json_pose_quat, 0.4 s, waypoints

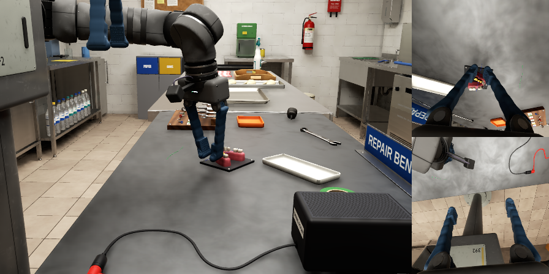R 327 -94 263, 0 0 -100, 5 -100 0, 124. L 494 25 36, 11 14 -98, -78 63 0, 15. Camera 523 -754 273, -5 97 -25, 100 5 1
{"right": {"position": [0.327, -0.094, 0.263], "rotation": [0.001, -1.000, -0.023, 0.001], "gripper": 0.124}, "left": {"position": [0.494, 0.025, 0.036], "rotation": [0.078, -0.430, 0.899, 0.039], "gripper": 0.015}}

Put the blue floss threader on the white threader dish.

{"left": {"position": [0.494, 0.025, 0.023], "rotation": [0.078, -0.429, 0.899, 0.038]}}
